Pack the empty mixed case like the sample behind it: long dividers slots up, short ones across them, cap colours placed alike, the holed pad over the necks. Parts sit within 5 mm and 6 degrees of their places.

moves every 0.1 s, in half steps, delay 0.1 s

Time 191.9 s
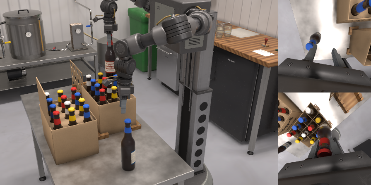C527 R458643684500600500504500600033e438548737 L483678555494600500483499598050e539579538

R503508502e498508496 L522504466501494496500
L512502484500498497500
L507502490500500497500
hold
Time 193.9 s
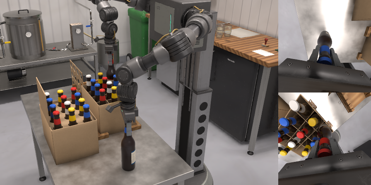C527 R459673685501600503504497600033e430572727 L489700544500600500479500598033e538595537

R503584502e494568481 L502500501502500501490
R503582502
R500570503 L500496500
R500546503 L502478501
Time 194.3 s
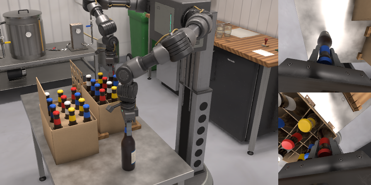C527 R459691685501600503504497600033e429587724 L489700544500600500479500598033e538595537

R502528501500500500517 L500452503
L500416510
R505496504 L501390523
L499384536500502500500
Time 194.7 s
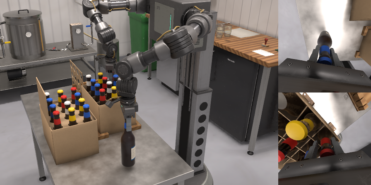C527 R459699685501600503504497600050e428594724 L489692545500600501479500598033e540590536

R500496503 L496390549500504500500
R499480502 L494400560500506500500e499444509
R500458503500500500472 L494406567500506500500e492438514
R500430503 L496410574499506502500e481426526
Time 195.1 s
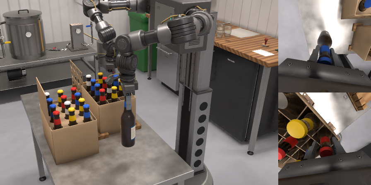C527 R459697685501600503504497600050e428592724 L488669554501600500481500598033e542578537

R499410504500502500500 L498412578499506502500e482426529
R489416515500506497500 L497412582500506500500e479430532
R477438525499512494500 L496416581500506500500e479426539
R458466541498522489500 L493416581499508502500e480424545
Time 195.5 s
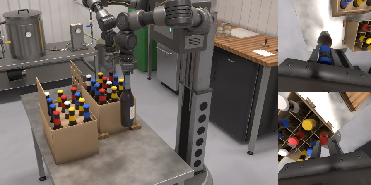C527 R458681687501600503506497600022e429579728 L488652570501600500485500599033e538563542

R441490554498528486500 L493416581499508502500e483430544
R435500562496532485500 L493418584500506500500e482438546
R435500562493532485500 L494426587500506500500e483432554
R435500559493532485500 L495446595502508501500e476436564
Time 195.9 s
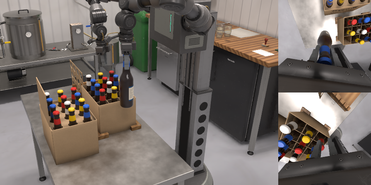C527 R446676697511599500525497597022e429576749 L486635587501600500490500600033e533548552

R435498559493532485500 L497466604500508503500e463454565
R435498559492532487500 L496484608500508500500e450472565
R432500557491532489500 L493492609500508500500e445480569
R431500558491532489500 L493496606500510500500
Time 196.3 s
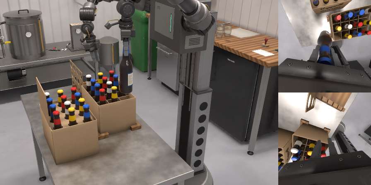C527 R432676709521597490548498588022e432579769 L485628609500600500496500600033e525538565

R431498558491532489500 L494494597500508500500
R432498557489532487500 L496494584500506500500
R433498555488532489500 L498496568502506501500
R433498555489532492500 L499504546
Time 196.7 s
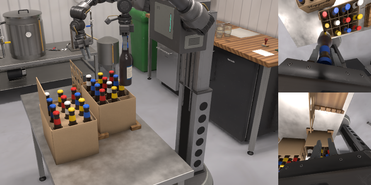C527 R417676722527594478567499574022e436582780 L483628630500600500502500600033e514536580

R431500554489532492500 L499518532500502500500
R433514552487532493500 L500550517
R438530549487528493500 L501578506
R454540536491520496500 L500570500
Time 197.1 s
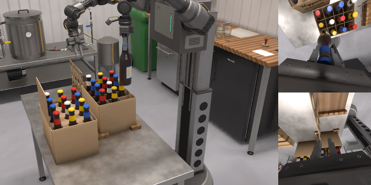C527 R402677734525589462583500556022e437587784 L483634638500600500504500600033e507540585

R472538519496512499500 L501546498
R489524509500506500500 L501522498
R498510506500504500500 L506508499
hold
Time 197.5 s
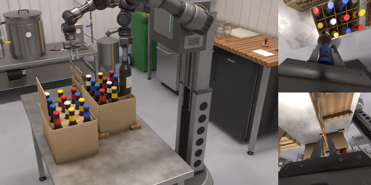C527 R394685739524587456588500547022e436593782 L482646638500600500504500600033e502549586

hold
hold
R498500499
hold
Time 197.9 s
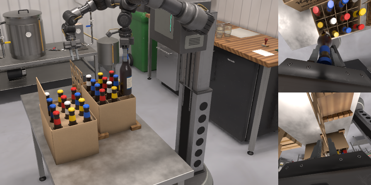C527 R394685740523587456589500546022e436594782 L483647638500600500504500600033e501549586

R501500498 L503496500
R503510500 L503510500
R503524500 L503524500500500497500
R502544501 L507526497
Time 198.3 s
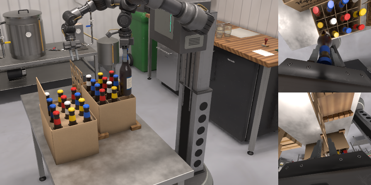C527 R394686739523587456589500546022e436595781 L483648638500600500504500600033e501550586

R500554500 L514520495
R500548500 L512518497
R502532501499500502478 L506522499
R503518500 L502532501498502496500
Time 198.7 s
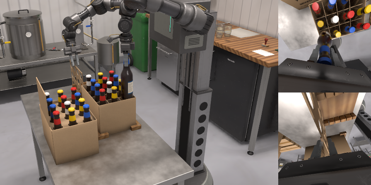C527 R394696739524587456589499546022e435601778 L484654637501600500504500600033e499555585

R502508501 L499544502
L497556500498500496500
L497564500e478552514
L497570500e479556512
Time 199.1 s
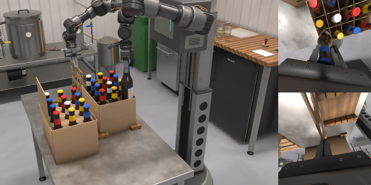C527 R394698739523586455589500546002e435603778 L484664637503600500505500600033e494564586

L500572500498500499500e480562510
L502578501e482566512
L503582500e485566511
L503580500e489564509
